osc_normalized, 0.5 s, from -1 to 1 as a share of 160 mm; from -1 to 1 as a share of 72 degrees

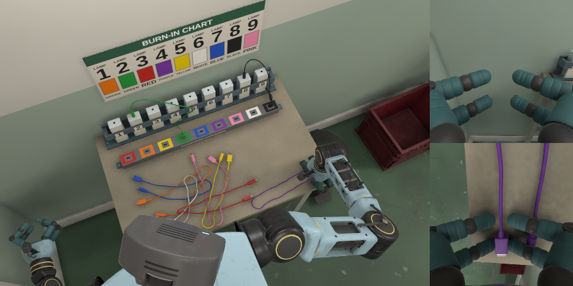R 266 -536 792, 0 0 -100, 99 12 0, 12, tips 19 -14 108, 19 14 108, -19 15 108, -19 -15 108. L 417 364 976, 100 0 -9, 0 -100 0, 22, tips 19 19 109, 19 -19 109, -19 -19 109, -19 19 109. Base. Camera -39 -51 2125, 39 -14 -91, -37 -93 -1

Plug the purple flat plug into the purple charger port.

[0.000, 0.000, 0.000, 0.000, 0.000, 0.000, 1.00, 0.000, 0.048, -0.002, 0.000, -0.040, -0.002, 0.000, 0.015, 0.004, 0.000, -0.006, 0.002, 0.000, 0.000, 0.000, 0.000, 0.000, 0.000, 0.61, 0.000, 0.000, 0.000, 0.000, 0.000, 0.000, 0.000, 0.000, 0.000, 0.000, 0.000, 0.000, 0.000, 0.000, 0.000]
